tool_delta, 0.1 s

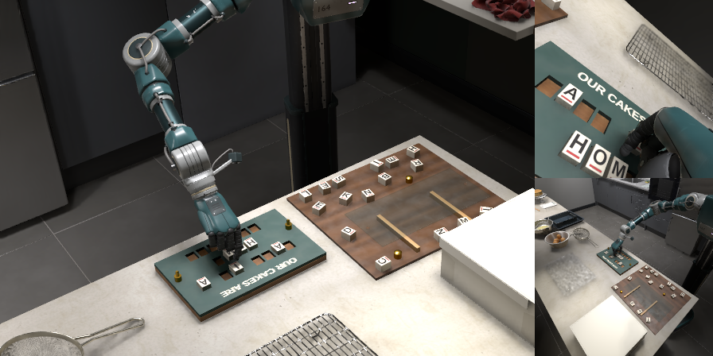R -172 1227 1499, 1 100 0, 53 -1 -84, 24, tips 15 20 124, 15 73 125, 7 44 67, -10 40 58, -22 41 52. Base. Camera 1268, -4 57 82, 100 7 0

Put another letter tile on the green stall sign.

R505499481500500500502t500499500i500501500m500500506r500500504l501499505 B500500500
